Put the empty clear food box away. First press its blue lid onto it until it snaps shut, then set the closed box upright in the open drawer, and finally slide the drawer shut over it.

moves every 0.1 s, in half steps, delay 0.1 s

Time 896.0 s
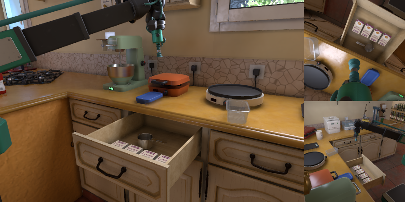C517 R507521449510599492401509491040e482480442

hold
R499504506502496496500
R498510516505492491500
R494516530508486483500
R493522543511482477500
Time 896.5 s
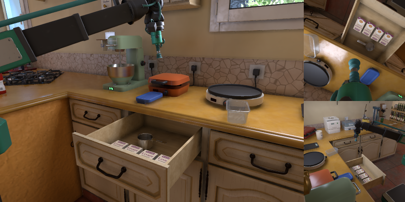C517 R507522452514599495402514488040e480481442

R492526549513478473500
R494528550515476472500
R494528550514476471500
R492528551514476471500
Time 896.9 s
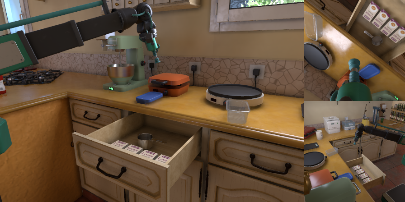C517 R506528462533594508409534475040e470488445

R492528551515476472500
R492530549515476472500
R494532554514476471500
R493532560511474473500
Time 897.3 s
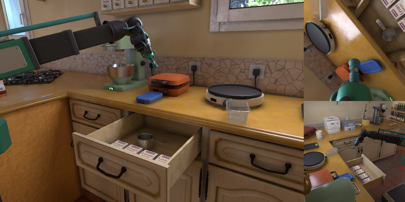C517 R504534473549584524424554464040e461498447

R489538571509470479500
R488544579502466486500
R488546583492466497500
R490546579483468508500
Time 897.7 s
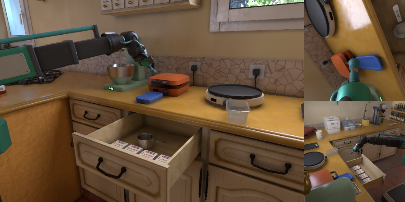C517 R502543489552576539442565451040e457508453

R491540571478472515500
R490536563476476519500
R491534561473478521500
R491532559473480521500
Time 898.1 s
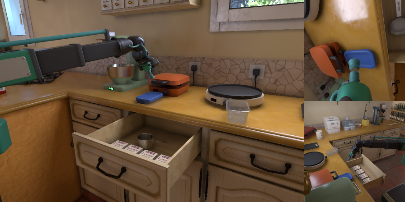C517 R499552505533589532448546428040e465512473

R493532560473480521500
R493532560473480521500
R493534560473478521500
R491534557473478521500
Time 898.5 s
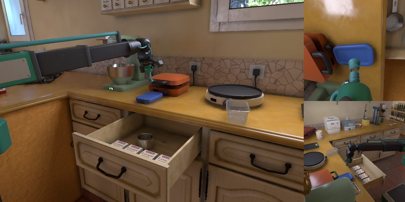C517 R498558516518596519453526416040e471514487

R491532557476480519500
R494528552478482517500
R495520540482486514500
R497512524489492509500
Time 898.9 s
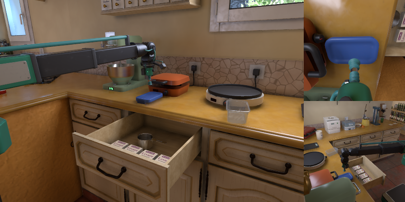C517 R496565528502600504464504407040e477518506

R499506510
hold
R498500500500500500500
hold
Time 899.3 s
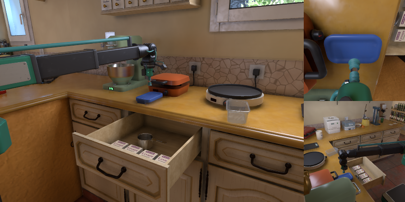C517 R496566530500600500466500406040e479519512

hold
R500514500
R500538504500500500460
R499554506
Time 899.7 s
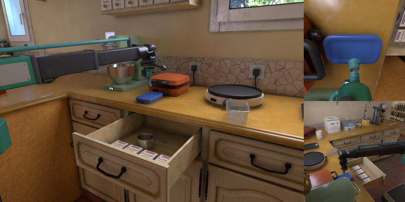C517 R496568530500600500466500406040e479520512

R499554506
R500548504
R500534502
R500524502
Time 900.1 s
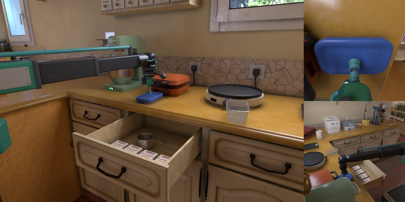C517 R496579531500600500466500406000e479530513

R498520500
R498516500
hold
R498494496
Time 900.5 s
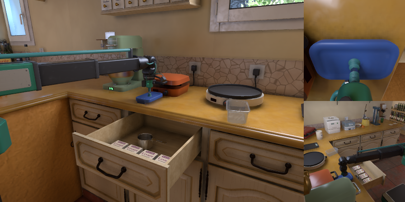C517 R496582531500600500466500406000e479534513

R495476491500498500500
R485456474500496500500
R472446450500494500500
R487438442500494500500
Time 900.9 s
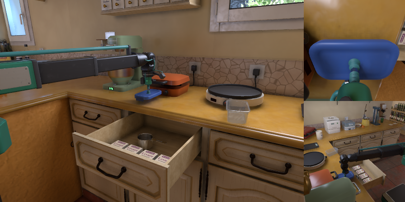C517 R493576528500600500468500405000e477529510

R517426444500492500500
R551428448500490500500
R571438448500490500500
R583458446500492500500
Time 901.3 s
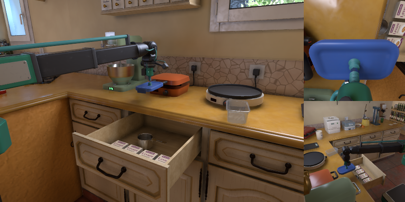C517 R501561514500600500475500403000e483514497

R587478444
R590492440498496500500
R590496438498496500500
R592496439500494500500
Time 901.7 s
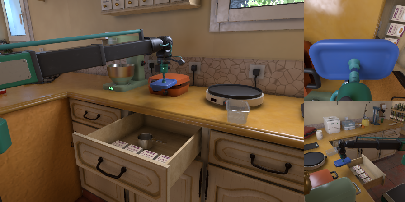C517 R520557502500600500478500402000e500511487

R592496441
R592496439500496500500
R588496440500496500500
R592494439500494498500
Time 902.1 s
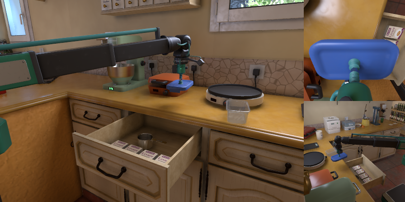C517 R537557491499600500481500402000e514511479

R592494441500494498500
R592496439
R590496438498496500500
R588496440498494500500
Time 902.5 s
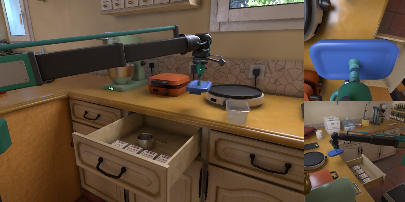C517 R556556478500600500484500401000e532510467

R590494440
R592496439500496500500
R592496441500496500500
R581496445500496500500
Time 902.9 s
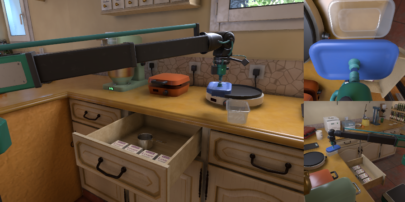C517 R576555465500600500488500401000e550509457

R570496452500496498500
R550496466
R526498481500498500500
R511498493
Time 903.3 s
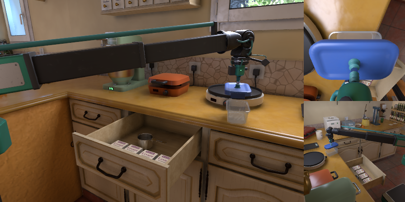C517 R589554456500600500490500400000e565508448

hold
hold
R500504500
R500524498
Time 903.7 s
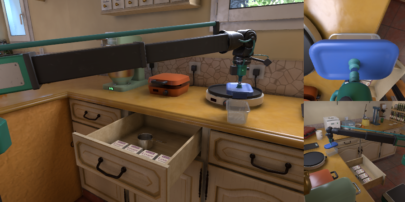C517 R590554456500600500491500400000e566508447

R502548498
R502556498
R502552498
R500542498
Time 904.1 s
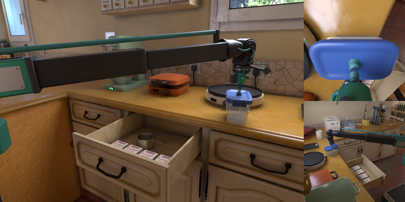C517 R590563456500600500491500400000e566515447

R500534500
R500526500
R500524500
R500524500
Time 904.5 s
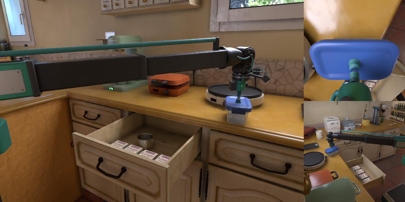C517 R590570456500600500491500400000e566522447

R500522500
R500524500
R500530500
R500530500
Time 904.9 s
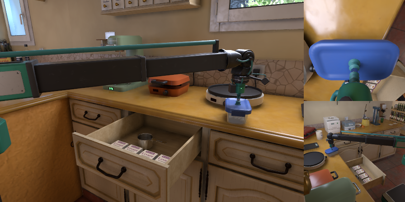C517 R590573456501600500491500400000e567525447

R500522500
R500508500
R500494500
R500478500
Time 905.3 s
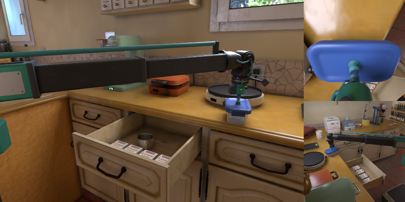C517 R590573456500600500491500400000e567526447

R498464500
R498458500
R500464500
R502476500
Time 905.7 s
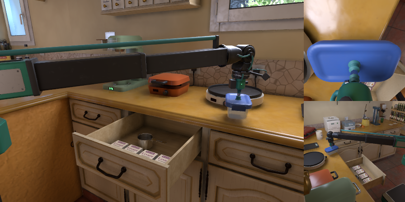C517 R590567456500600500491500400000e566521447

hold
R500498500
hold
hold
R476498495500504500500
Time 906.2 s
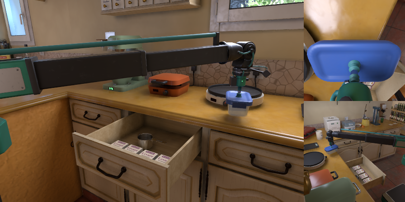C517 R590565456500600500491500400000e566518447

R451498492502506500500
R419498486502508498500
R401498484502510498500
R389500483502510498500
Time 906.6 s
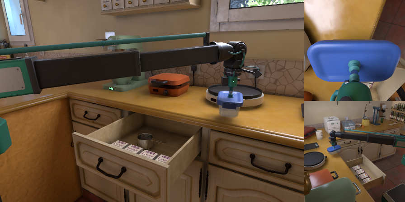C517 R575565453501600501485501401000e551518443

R391500483502510500500
R389500483502512500500
R389500483502512500500
R391498483502512498500
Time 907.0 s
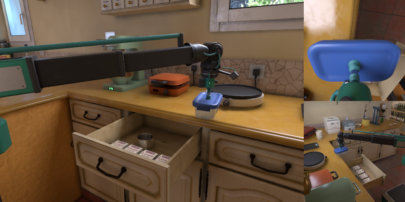C517 R554565450501600503478503403000e533518440

R389500483502512498500
R391502483502510498500
R393508483502510500500
R413534488502508500500
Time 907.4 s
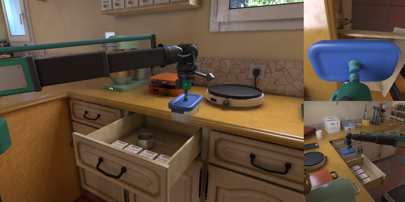C517 R528566446503600504469505405000e503519434

R440564493502506500500
R470588498
R492594501
R502600502
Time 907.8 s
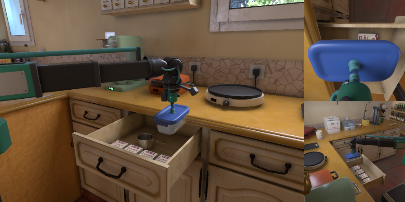C517 R520579445503600505466506406000e495529432

R504600502
R503594504
R507584511
R515560524
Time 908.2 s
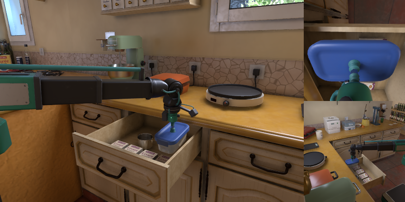C517 R521600446503600505467506406000e496547433

R526538537
R531518546
R534508550
R527512542
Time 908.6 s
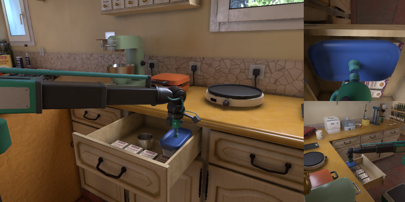C517 R526608454503600505467506406000e501556440

R519522528
R510534515
R503540504
R500534500
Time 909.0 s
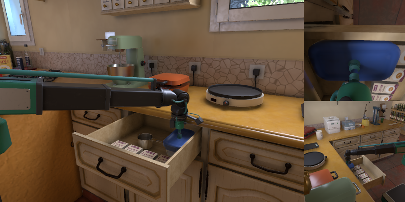C517 R530613460503600505467506406000e506560446

R500526498
R500518500
R500516500
R500510500
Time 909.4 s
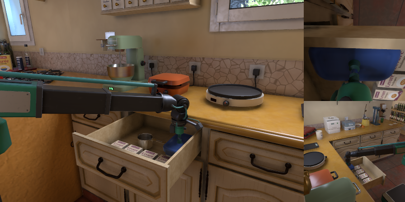C517 R530619459503600505467506406000e506566446

hold
hold
R500506500502502500530
hold
R498504500500500498500
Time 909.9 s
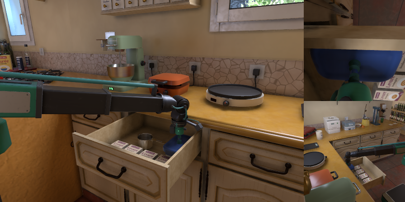C517 R530619460503600505466506406000e506567446

hold
hold
R500504498
R498490496
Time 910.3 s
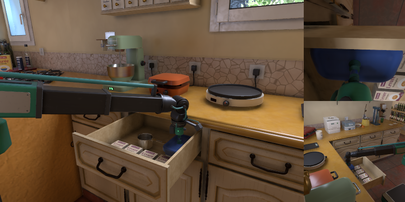C517 R530620460504600505466506406040e506567446

R495466493
R484446480506504499500
R467434460512512497500
R448438443519518494500
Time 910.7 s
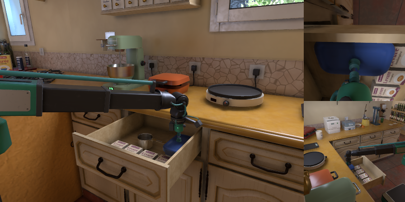C517 R528614458504600506465507406040e504561444

R439452436523522493500
R440462432525524493500
R438464430527526493500
R436464430527526491500
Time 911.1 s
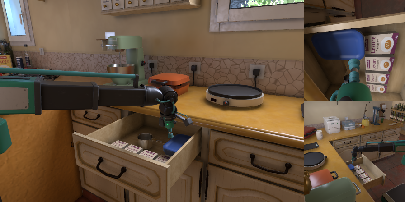C517 R517603445510597520453523415040e489552425

R436464432527524491500
R436466432525524491500
R436466428525524493500
R432472425525520491500
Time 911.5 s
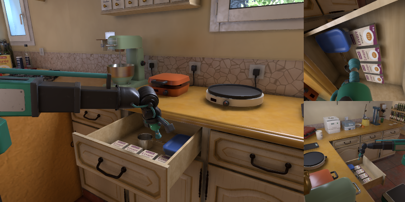C517 R502594428523590538439544434040e464547400

R431478421525514491500
R433486421521510490500
R431494419519506490500
R438516428518502488500
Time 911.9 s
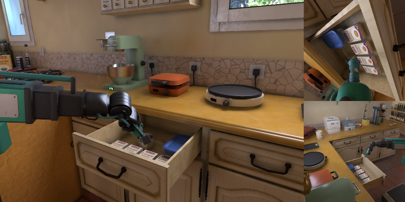C517 R489590414532581549436556447040e449547385

R451550442520500486500
R472576464518500488500
R488594482515500490500
R498582498511500491500
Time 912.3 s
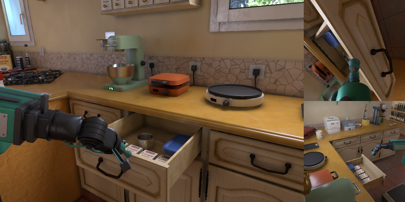C517 R479600401539571559441569457040e436558371

R500564500509500493500
R500536500
hold
hold
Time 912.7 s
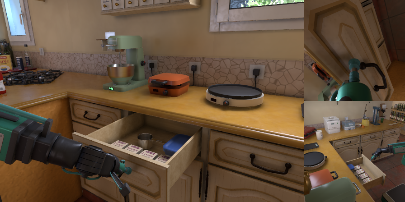C517 R478613401543564564445574462040e435572369

hold
R508500513
R517500526
R522500531
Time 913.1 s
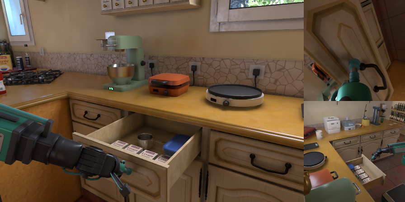C517 R479613403542565564445574461040e437572371

R522500531
R529498542
R538502555
R548502570
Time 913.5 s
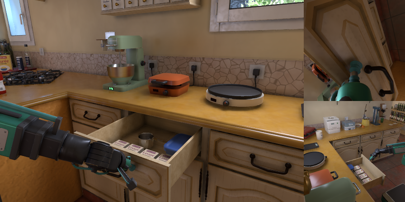C517 R483613408542565563445574462040e440572375

R553502577
R557502581
R558502584
R557502581
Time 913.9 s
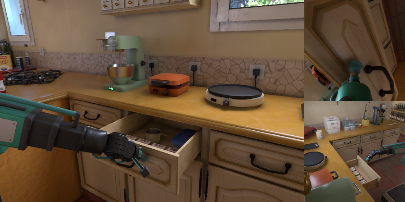C517 R493613423543565563445574462040e450573388

R557500581
R556502583500502498500
R556502583499502494500
R556502583497504490500
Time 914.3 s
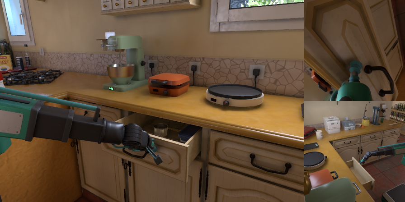C517 R504613439543564563445574462040e460574402

R557500581495506489500
R557502581493506487500
R557502581493506487500
R550502572495506489500
